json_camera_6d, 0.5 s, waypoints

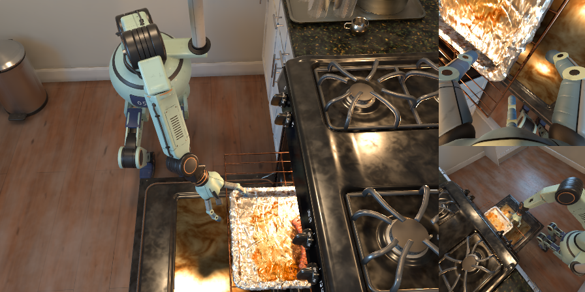R 26 179 1365, 54 51 67, -84 31 44, 124, tips 0 -70 147, 61 35 147, -61 35 147. Camera 1467, -2 -60 -80
{"arm": {"position": [0.026, 0.179, 1.365], "rotation": [-0.016, 0.802, -0.598, -0.843, 0.311, 0.440], "gripper": 0.124, "thumb": [0.000, -0.070, 0.147], "index": [0.061, 0.035, 0.147], "middle": [-0.061, 0.035, 0.147]}}

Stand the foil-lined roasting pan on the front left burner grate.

{"arm": {"position": [-0.003, 0.209, 1.405], "rotation": [-0.018, 0.800, -0.600, -0.842, 0.312, 0.440], "gripper": 0.125, "thumb": [0.000, -0.070, 0.146], "index": [0.061, 0.035, 0.147], "middle": [-0.061, 0.035, 0.147]}}
